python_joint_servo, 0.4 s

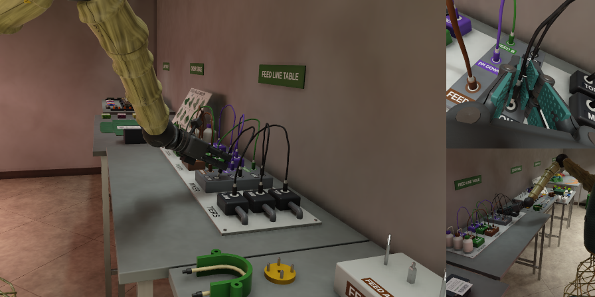R joints 128 52 20 119 0 45 -54, 805 -378 99, 90 -1 -44, -1 -100 0, 12. Torso joints 624. Camera 215 -1279 378, 54 82 -22, 84 -54 4
arm.servo_j([2.241, 0.913, 0.346, 2.081, -0.007, 0.783, -0.945])
arm.gripper.move(0.012)
torso.move(0.624)

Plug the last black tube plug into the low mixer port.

arm.servo_j([2.232, 0.915, 0.341, 2.088, -0.012, 0.788, -0.941])
arm.gripper.move(0.011)
